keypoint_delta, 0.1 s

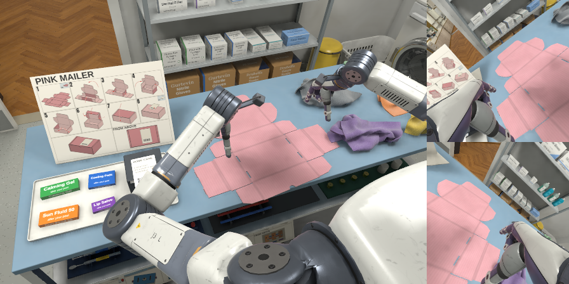R 355 659 764, 4 99 -12, -33 12 94, 72, tips 15 -12 123, 15 106 124, 6 43 74, -10 40 66, -22 39 60. L 31 661 610, 12 98 -13, 31 -17 -93, 72, tips 15 12 123, 15 -106 124, 6 -44 74, -10 -40 66, -22 -39 60. Base. Camera 833, 1 74 68, 100 -1 0

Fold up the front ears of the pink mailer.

R500499500498502504501500496t500500500i500500500m500500501r500500500l500500500 L520498508487504506489499498t500500500i500500500m500500501r500500500l500500500 B500500500
